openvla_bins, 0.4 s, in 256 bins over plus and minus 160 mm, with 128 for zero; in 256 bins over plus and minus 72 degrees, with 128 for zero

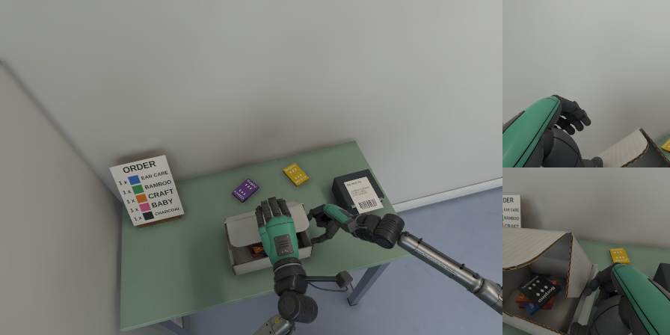R 170 178 887, -56 60 57, -24 -78 58, 27, tips 15 18 125, 15 77 126, 7 44 74, -9 40 66, -21 39 59. L 67 117 754, -8 -21 97, 19 96 22, 48, tips 15 -16 124, 21 -79 125, 4 -78 125, -13 -80 122, -27 -80 109. Base. Camera 933, -8 -58 -81

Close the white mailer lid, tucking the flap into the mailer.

128 128 128 128 128 128 63 128 129 128 127 126 128 128 128 128 128 128 128 128 128 128 129 138 155 110 131 128 130 128 128 128 128 128 128 128 128 128 128 128 128 128 128 128 128 128 128
